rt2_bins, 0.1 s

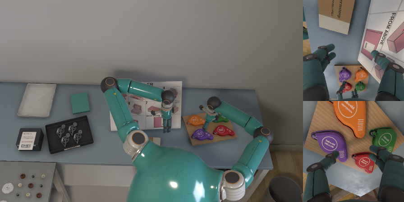R 511 -25 71, 11 -4 -99, 96 -25 12, 75, tips 0 -45 147, 12 47 147, -12 47 147. L 369 205 126, 0 0 -100, 83 56 0, 90, tips 0 54 145, 12 -53 147, -12 -53 147. Base. Camera -620 -130 1652, 57 24 -79, 43 -90 3

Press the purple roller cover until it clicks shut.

0 129 124 134 128 128 128 97 128 128 128 128 128 128 128 128 128 128 128 128 128 128 128 74 128 128 128 128 128 128 128 128 128 128 128 128
